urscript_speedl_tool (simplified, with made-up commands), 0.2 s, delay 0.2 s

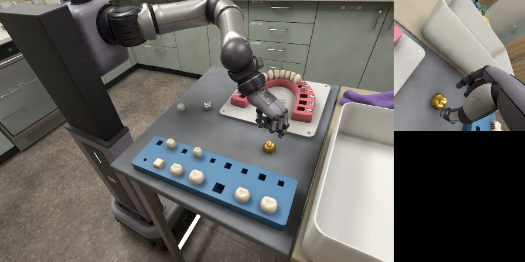R 133 406 428, 0 100 1, 69 1 -73, 28, tips 12 11 104, 12 67 106, 5 36 62, -8 34 55. Base. Camera 477, -9 67 74, 99 13 0

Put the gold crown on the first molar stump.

speedl(in_tool([-0.001, 0.001, 0.014, 0.00, 0.00, 0.00]), a=5)
rq_move(166)
set_thumb([0.000, 0.000, 0.000])
set_index([0.000, 0.000, 0.000])
set_middle([0.000, 0.000, 0.000])
set_ring([0.000, 0.000, 0.000])
set_base([0.000, 0.000, 0.00])
